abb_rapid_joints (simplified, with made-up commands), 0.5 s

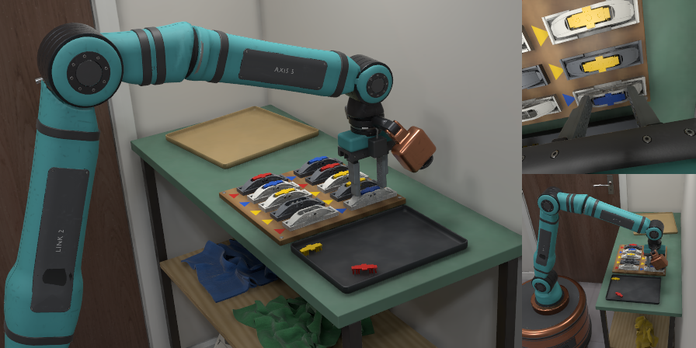R joints 1 12 97 0 71 87, 768 -7 47, 0 0 -100, 100 5 0, 53. Camera -30 -1305 761, 36 84 -40, 90 -43 -9
MoveAbsJ [0.6,12.3,96.8,0.2,70.6,86.6], v10, fine, tool0;
g_MoveTo 52.8;

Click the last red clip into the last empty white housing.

MoveAbsJ [4.1,9.3,97.9,0.2,72.6,89.6], v100, fine, tool0;
